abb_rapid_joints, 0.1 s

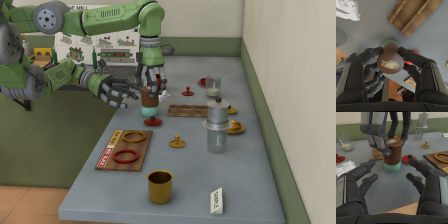R joints -64 9 19 58 61 126 -38, 460 49 55, 76 -60 -26, -62 -78 0, 68, tips 19 -42 147, 18 42 147, -18 41 147, -18 -42 147. L joints -24 2 81 17 137 123 -94, 523 2 82, 0 0 -100, 26 -97 0, 28, tips 20 19 144, 18 -25 146, -18 -33 145, -18 27 145. Torso joints 737. Base. Camera 205 -1190 504, 28 89 -37, 95 -30 -1
T_ROB_R: MoveAbsJ [-64.4,8.8,19.3,58.2,61.2,126.5,-37.6], vmax, fine, tool0;
T_ROB_R: g_MoveTo 67.8;
T_ROB_R: Set_thumb [18.7,-41.9,146.9];
T_ROB_R: Set_index [18.4,41.9,146.9];
T_ROB_R: Set_middle [-18.4,41.1,147.1];
T_ROB_R: Set_ring [-18.4,-41.6,146.8];
T_ROB_L: MoveAbsJ [-23.9,1.6,80.6,17.5,137.2,123.4,-93.9], vmax, fine, tool0;
T_ROB_L: g_MoveTo 27.8;
T_ROB_L: Set_thumb [19.8,18.6,144.2];
T_ROB_L: Set_index [18.4,-25.1,145.6];
T_ROB_L: Set_middle [-18.4,-32.9,144.8];
T_ROB_L: Set_ring [-18.4,27.5,145.2];
Set_torso [737.2];
Set_base [0.0,0.0,0.0];

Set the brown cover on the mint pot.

T_ROB_R: MoveAbsJ [-64.3,9.0,19.1,57.9,61.4,126.3,-37.3], vmax, fine, tool0;
T_ROB_R: g_MoveTo 68.4;
T_ROB_R: Set_thumb [18.6,-42.1,146.9];
T_ROB_R: Set_index [18.4,42.3,146.9];
T_ROB_R: Set_middle [-18.4,41.5,147.1];
T_ROB_L: MoveAbsJ [-24.2,0.7,80.2,17.5,138.4,121.7,-122.6], vmax, fine, tool0;
T_ROB_L: g_MoveTo 13.1;
T_ROB_L: Set_thumb [18.6,-8.1,130.1];
T_ROB_L: Set_index [18.4,19.1,121.7];
T_ROB_L: Set_middle [-18.4,11.3,126.8];
T_ROB_L: Set_ring [-18.4,-19.2,121.3];
Set_base [-0.1,0.0,0.0];
